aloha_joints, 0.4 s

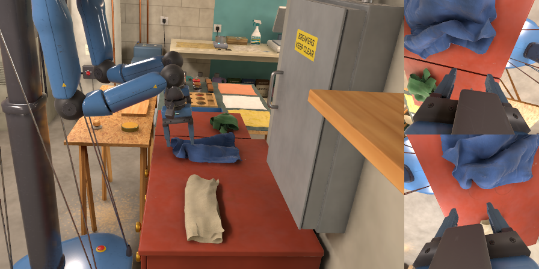R joints -7 -2 115 -1 -105 -83, 442 -174 1014, 15 0 -99, 99 -1 15, 68. L joints -28 4 108 -4 -105 -64, 441 42 1014, 15 0 -99, -99 1 -15, 69. Torso joints 844. Base. Camera 418 -1292 1530, 8 91 -40, 100 -6 6
[-0.489, 0.072, 1.887, -0.073, -1.825, -1.116, 0.73, -0.128, -0.033, 2.008, -0.023, -1.829, -1.442, 0.73, 0.844, 0.000, 0.000, 0.000]

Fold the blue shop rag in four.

[-0.565, 0.134, 1.720, -0.031, -1.802, -1.024, 0.55, -0.224, 0.018, 1.860, -0.014, -1.821, -1.343, 0.70, 0.844, 0.000, 0.000, 0.000]
